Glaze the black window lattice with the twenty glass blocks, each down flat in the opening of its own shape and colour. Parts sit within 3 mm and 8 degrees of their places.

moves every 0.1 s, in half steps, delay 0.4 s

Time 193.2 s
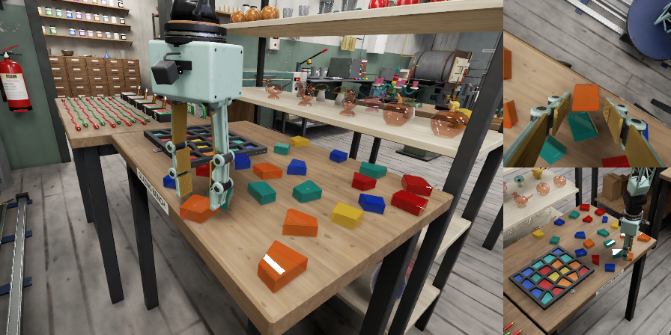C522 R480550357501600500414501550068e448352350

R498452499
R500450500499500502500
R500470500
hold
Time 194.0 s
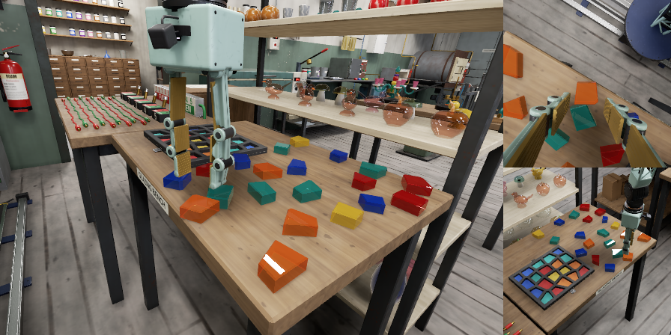C522 R480540357501600500414500550068e441344349

R498506499
R498510501500502500500
R498510501
R498510501
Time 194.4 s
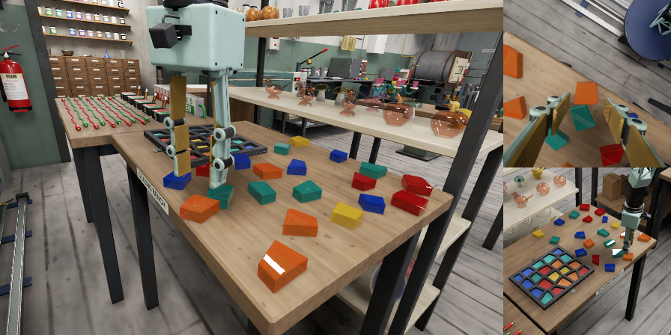C522 R480540357500600500414500550068e441344349

R500508500
hold
R500502500
hold
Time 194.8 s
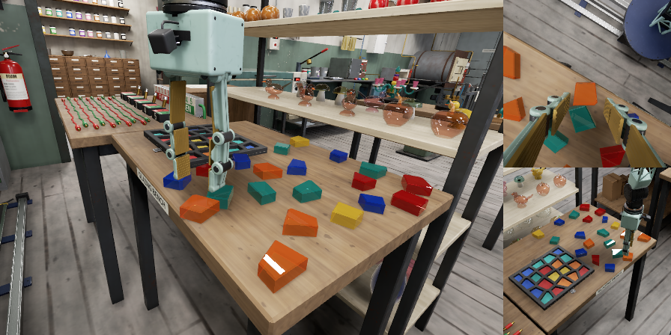C522 R479542357500600500414500551068e442346349

hold
R500516500
R500530500
R502536501
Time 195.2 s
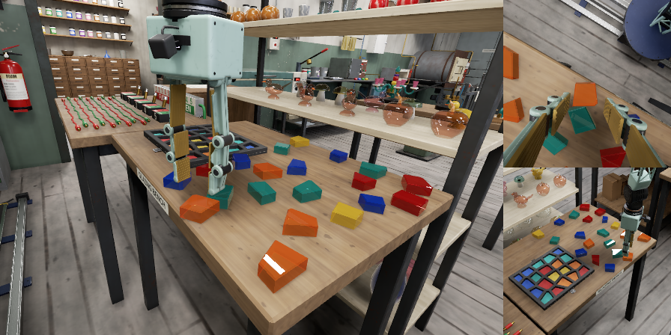C522 R479543357500600500414500551068e443346349

R500530500500500500495
R500520500
R500512500
R498504499
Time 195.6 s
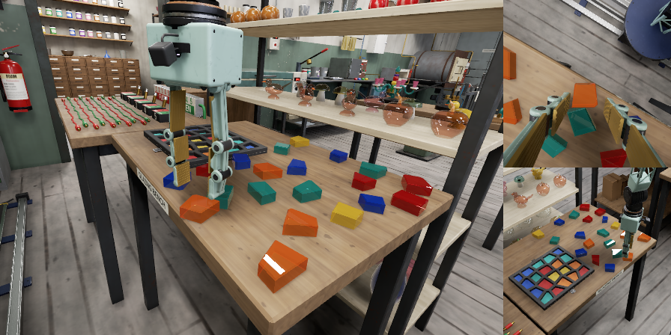C522 R479548357500600500414500551068e447350350

R500502500
hold
R500500500500500500485
hold
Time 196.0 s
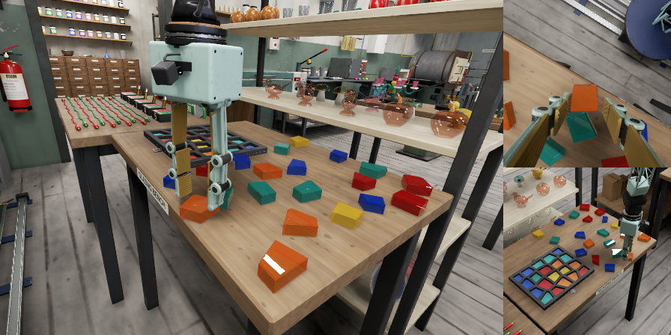C522 R479551357500600500414500551063e449353351

hold
hold
hold
hold
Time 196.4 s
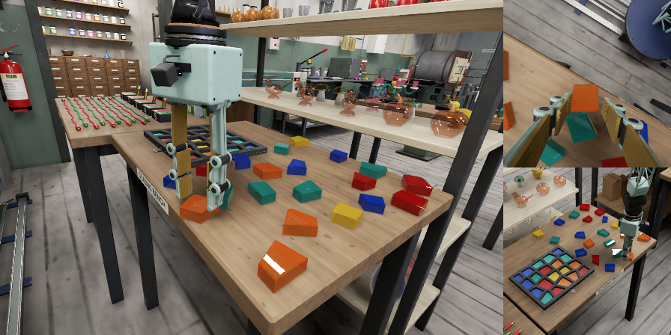C522 R479551357500600500414500551053e449352351

R500500500
hold
hold
hold
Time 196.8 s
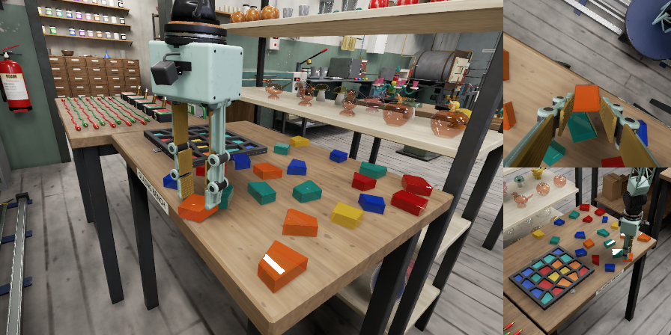C522 R479551357500600500414500551052e449352350

hold
hold
R500500500
hold
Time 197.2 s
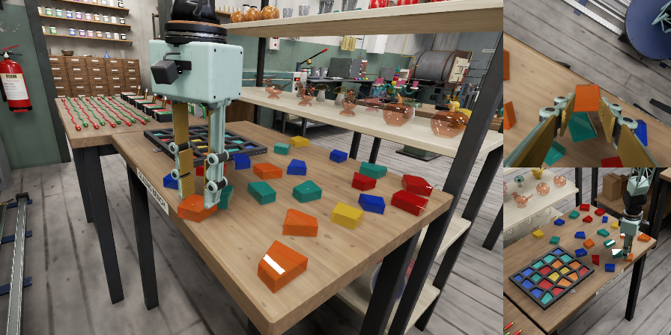C522 R479550357500600500414500551048e449352350

hold
hold
R500500500500500500520
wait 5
R500494500
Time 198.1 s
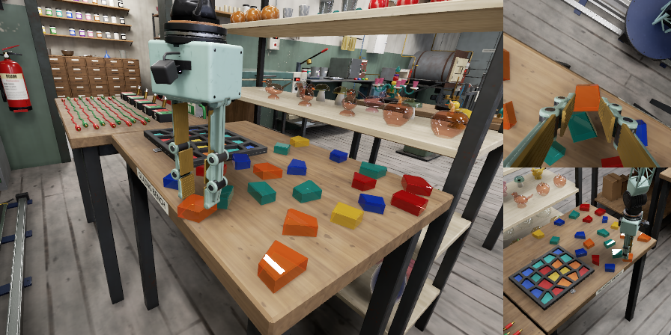C522 R479550357500600500414500551061e448352350

R500480500
R500462500
R500450500
R500452500
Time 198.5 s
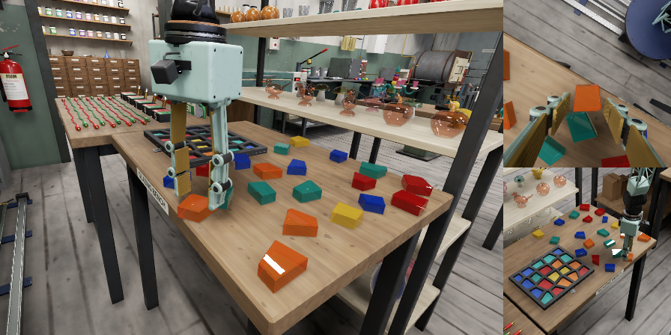C522 R479550357500600500414500551068e448352350

R500474500
hold
hold
hold
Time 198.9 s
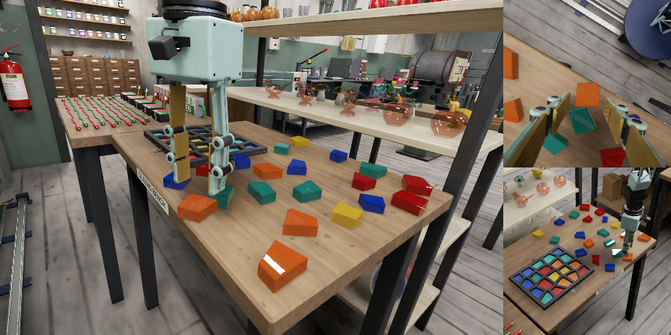C522 R479540357500600500414500551068e441345349

R498502499
R496506499500498500500
R494508500
R492510500
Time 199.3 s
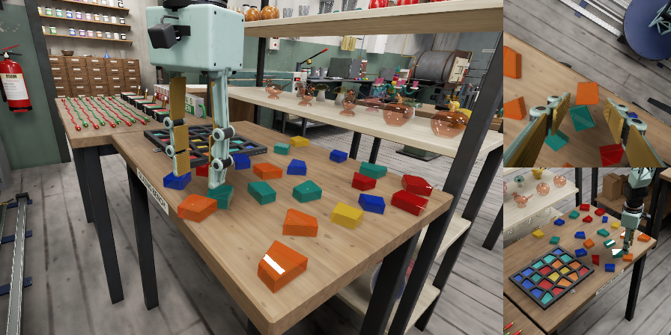C522 R479540357500600500414500551068e441344349

R494512500
R496510499500498500500
hold
hold
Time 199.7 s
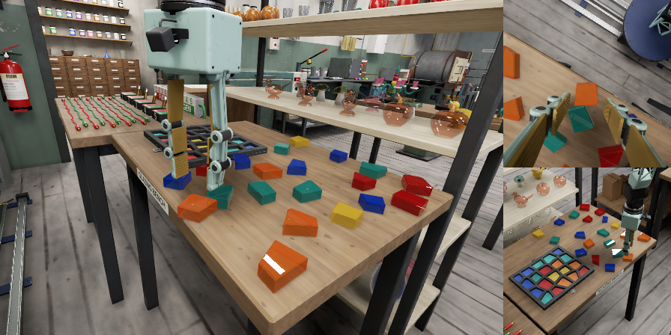C522 R478541357500600500414500550068e441345349

R500500500
hold
R500502500
R500516500
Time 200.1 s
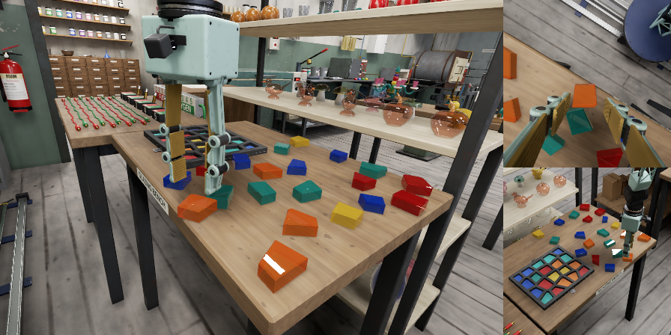C522 R478543357500600500413500550068e442346349

R502530501
R502536501
R500530500501500498495
R500520500
R498512499
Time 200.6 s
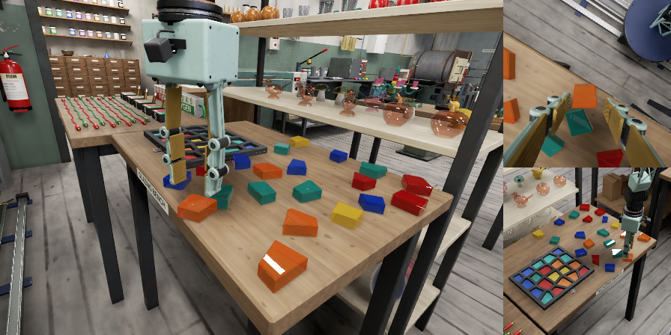C522 R478546357500600500413500550068e445348350

hold
hold
hold
R500500500500500500485
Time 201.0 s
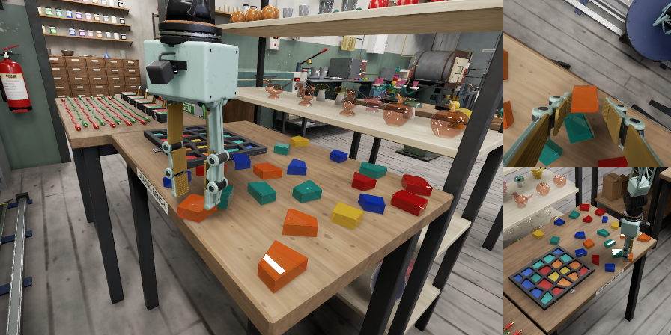C522 R478551357500600500413500550063e448352351

hold
hold
hold
hold
hold
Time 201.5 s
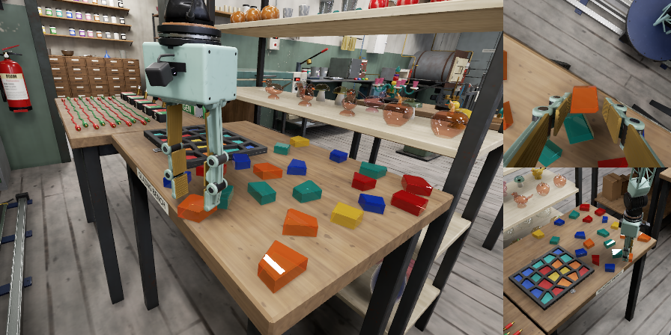C522 R478551357501600500413500550060e448352351

hold
hold
R500500500
hold
hold
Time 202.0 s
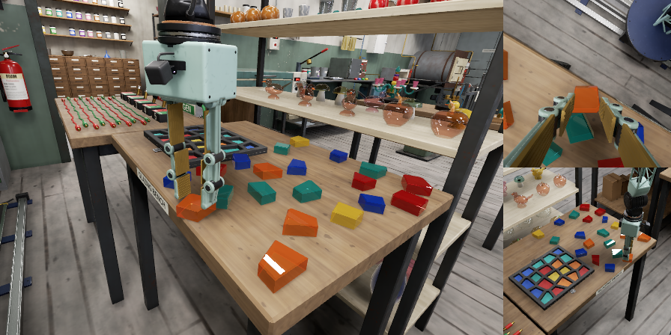C522 R478550357501600500413501550050e448352351

hold
R500500500
hold
hold
hold
R500500500500500500520
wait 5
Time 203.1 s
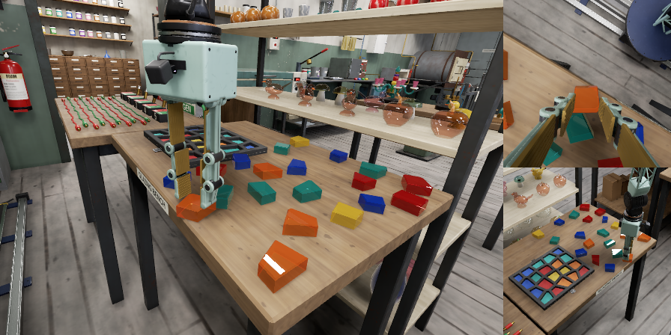C522 R478550357501600500413500550048e448352351

R500496500
R500482500
R500466500
R500452500
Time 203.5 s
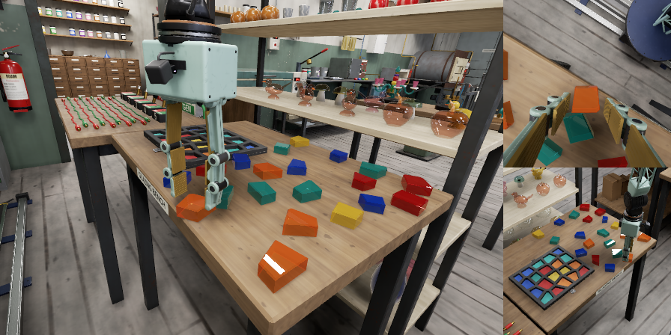C522 R478550357501600500413500550068e448352351

R500450500
R500470500
hold
R502502501
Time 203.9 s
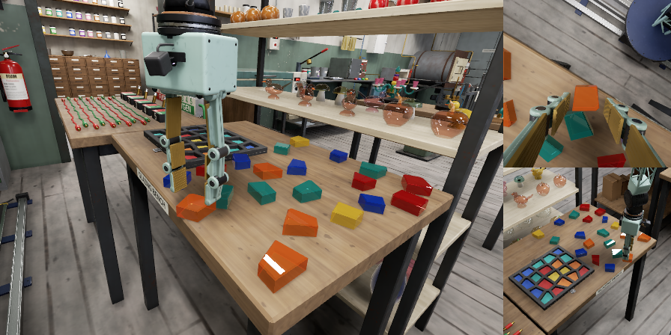C522 R478545357501600500413501550068e443346349

hold
hold
hold
R500504500
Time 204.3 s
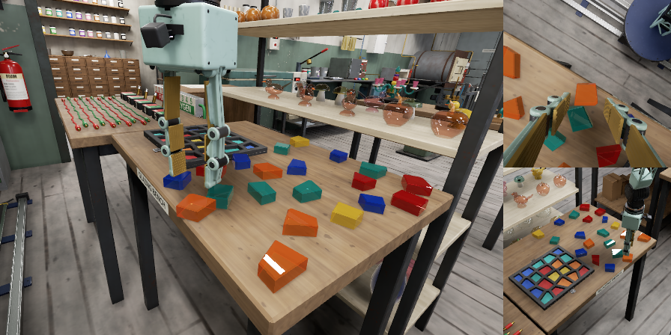C522 R478540357501600500413500550068e440344349

R499506502
R498508501
R496510501
R498512501
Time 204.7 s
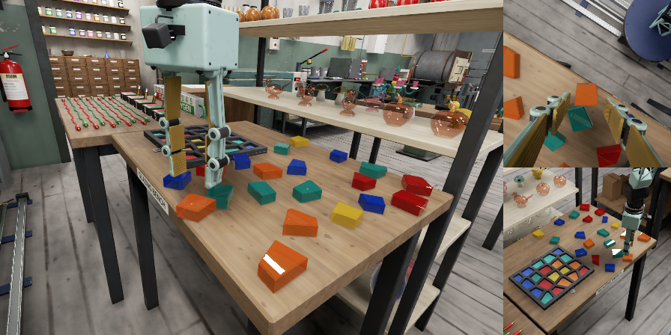C522 R478540357501600500413500550068e440344349

R498510501
R500504500500502500500
R500500500
hold
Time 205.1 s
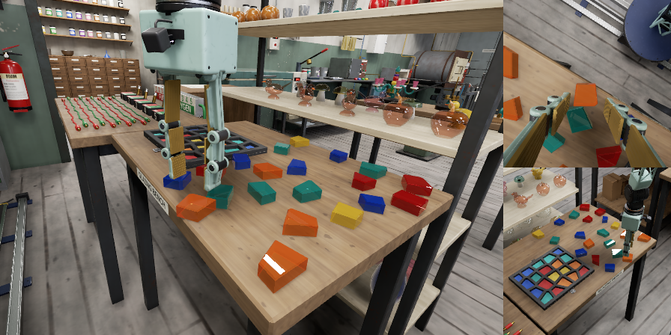C522 R477542358501600500413500550068e442345349

hold
R500516500
R500532500
R502538501
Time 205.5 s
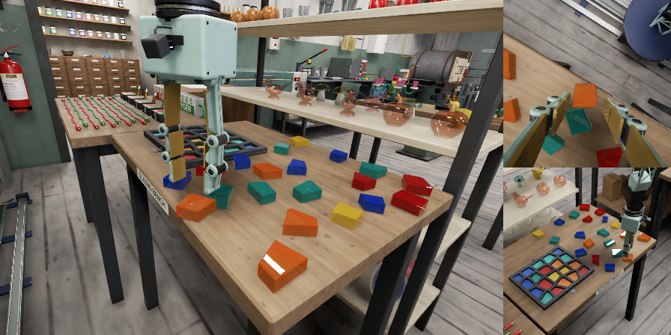C522 R477543358501600500414500550068e442346350

R500530500500500500495
R500520500
R500512500
hold
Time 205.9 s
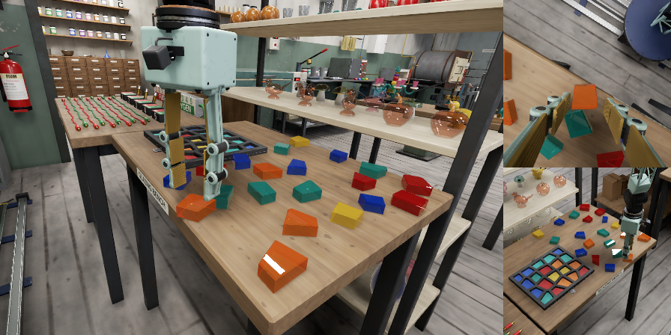C522 R477548358500600500414500550068e446350351

hold
hold
R500500500500500500485
hold
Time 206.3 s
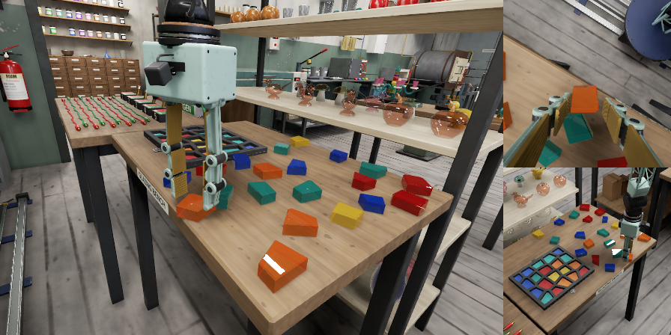C522 R477551358500600500414500550063e448352351

hold
hold
hold
hold
hold
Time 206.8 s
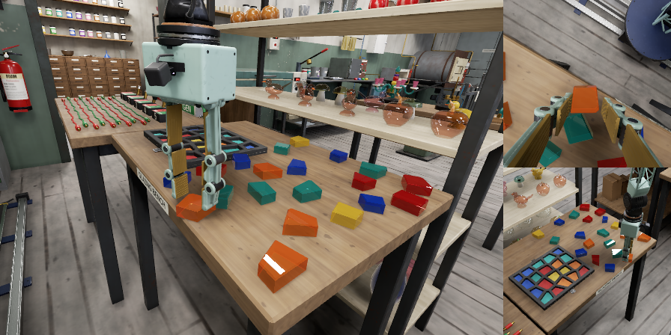C522 R477551358501600500414501550051e448352351

hold
R500500500
hold
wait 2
R500500500
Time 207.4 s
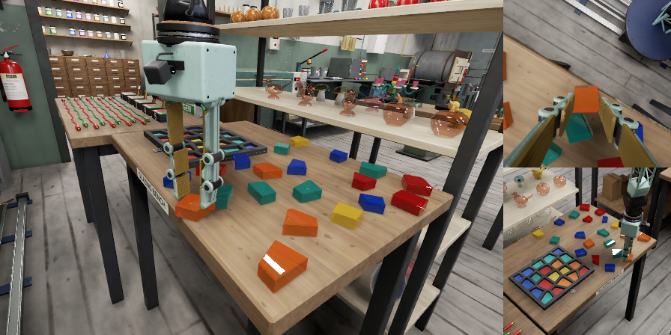C522 R477550358501600500414500550048e448352351

hold
hold
hold
hold
R500500500500500500520
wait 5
R500492500
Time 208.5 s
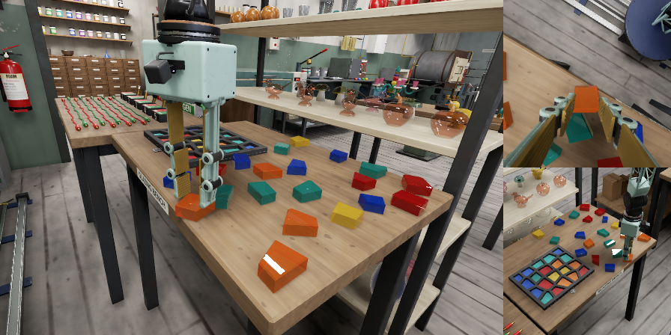C522 R477550358500600500414500550052e448352351

R500476500
R498458499
R500448500
R500456500
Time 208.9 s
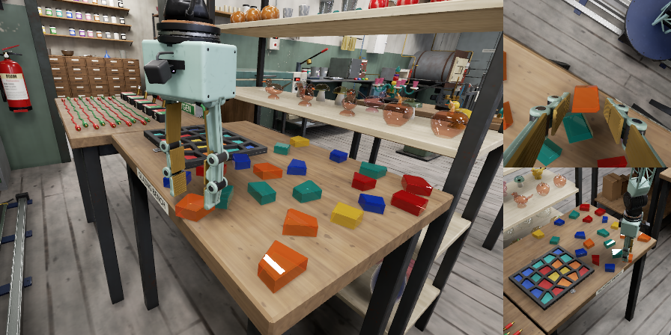C522 R477550358500600500414500550068e447351351

hold
R500498500
hold
hold
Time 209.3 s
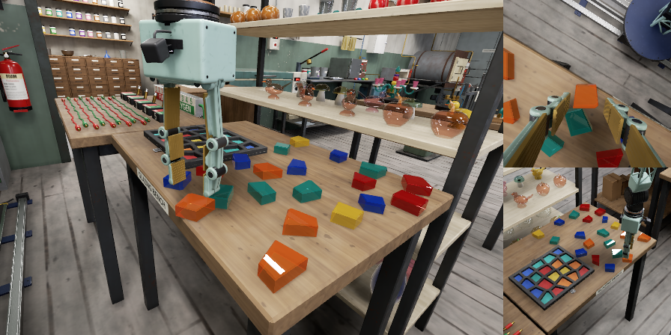C522 R477540358501600500414501550068e440344349

R500502500
R499506502
R498508501
R498510501
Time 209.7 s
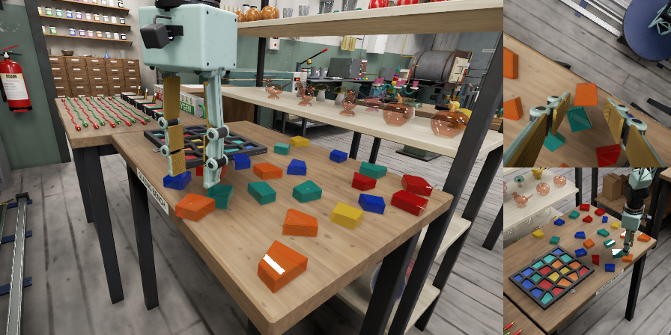C522 R477540358500600500414500550068e440343349

R498510499
R500510500
R500506500500502500500
hold
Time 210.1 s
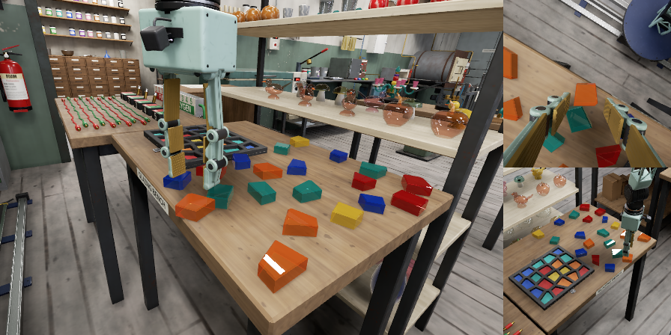C522 R477541358500600500414500550068e441345350

hold
R500516500
R500532500
R500538500500498500500
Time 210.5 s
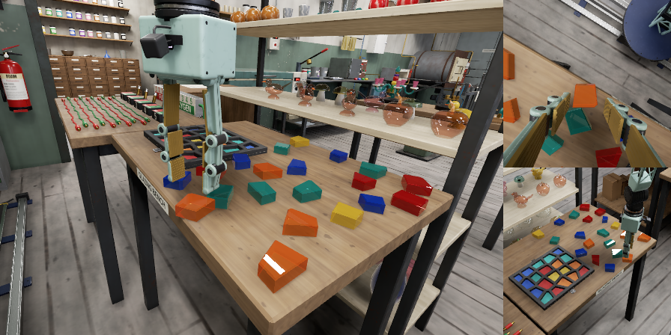C522 R477543358500600500414500551068e442346350

R498530499500498500495
R500520500
R502512501
hold
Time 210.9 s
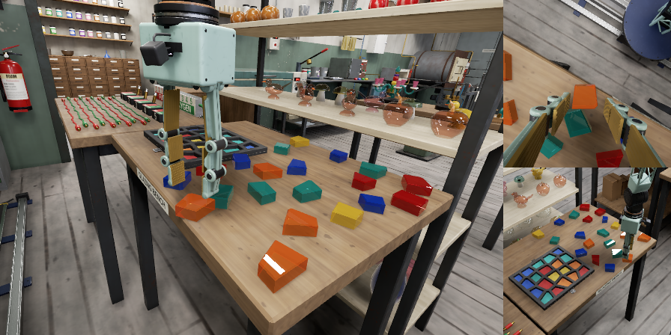C522 R477548358500600500414500551068e446350351

hold
R498500499500500500485
hold
hold
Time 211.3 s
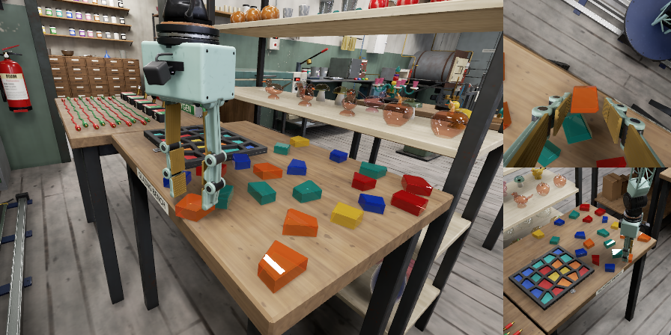C522 R477551358500600500414500550063e448352351

hold
hold
hold
R500500500500500500500
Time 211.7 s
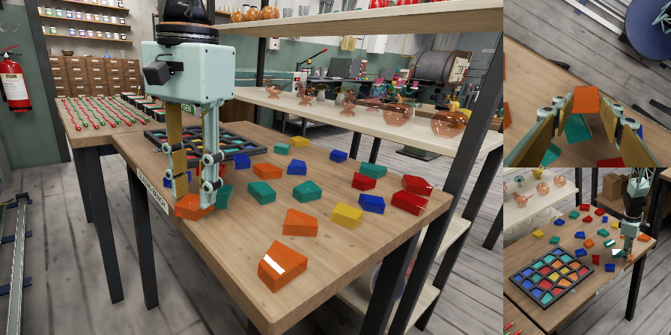C522 R477551358501600500414501550051e448352351

hold
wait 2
R500502500500500500520
hold
hold
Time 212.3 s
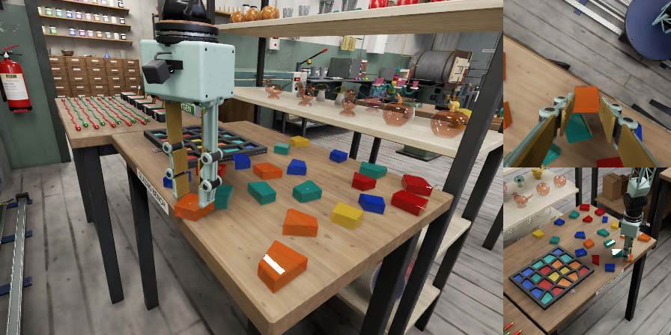C522 R477550358501600500414501550048e448351351

hold
hold
hold
hold
R500488500
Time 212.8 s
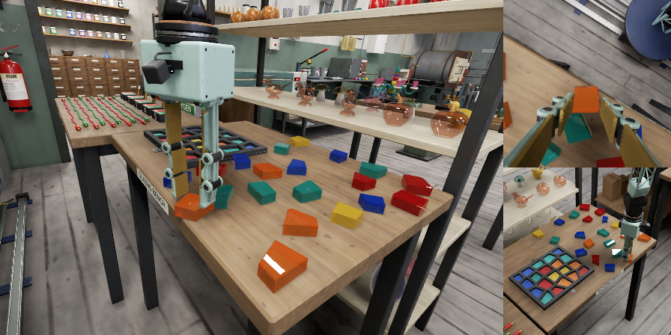C522 R477551358501600500414501550068e448352351

R499470502
R499454502
R500446500
R500460500
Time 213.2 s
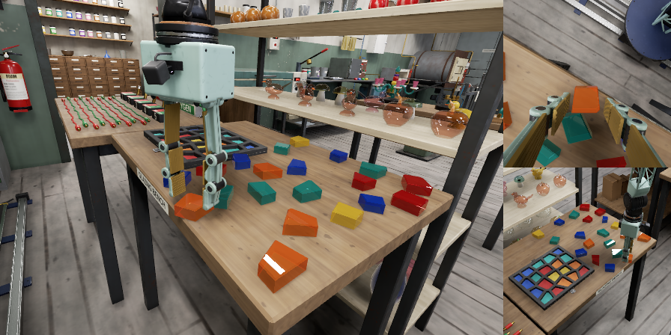C522 R477550358501600500414501550068e447351351

R500484500
hold
hold
R500500500
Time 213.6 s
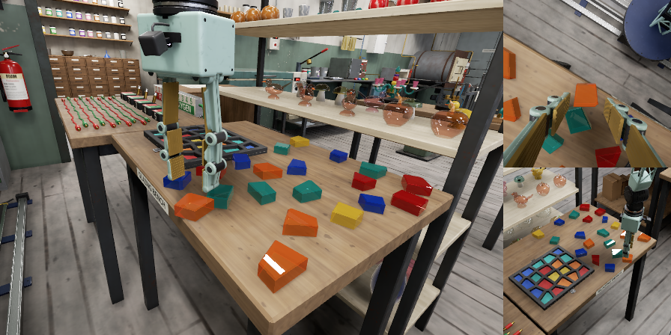C522 R477540358501600500414501550068e440343349

R500504500
R498508499
R498512501500502500500
R499512502
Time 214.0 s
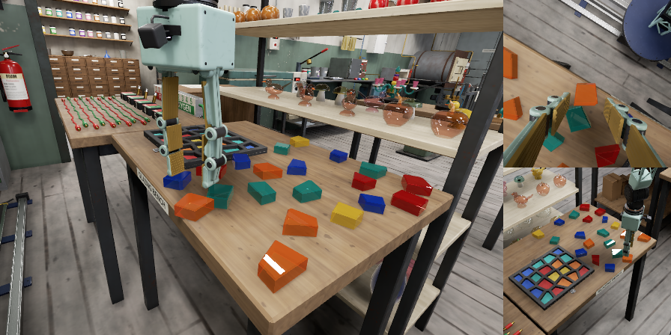C522 R477540358501600500414501550068e440343349

R499510502
hold
hold
hold
